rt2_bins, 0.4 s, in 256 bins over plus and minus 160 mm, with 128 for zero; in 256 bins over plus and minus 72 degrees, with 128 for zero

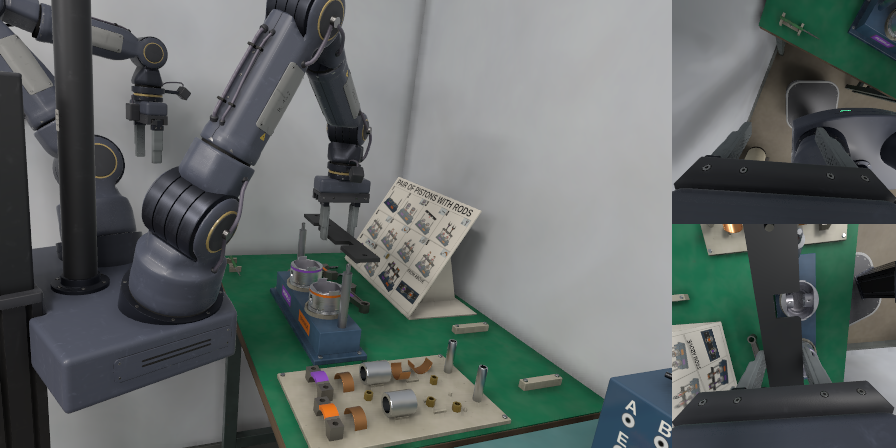R 437 -148 196, 0 0 -100, -91 42 0, 50. L 214 264 305, 0 -1 -100, -9 -100 1, 91. Base. Camera -308 -835 484, 71 66 -25, 70 -71 10

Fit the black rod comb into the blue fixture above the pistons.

0 108 136 124 128 128 128 163 128 128 128 128 128 128 43 128 128 128
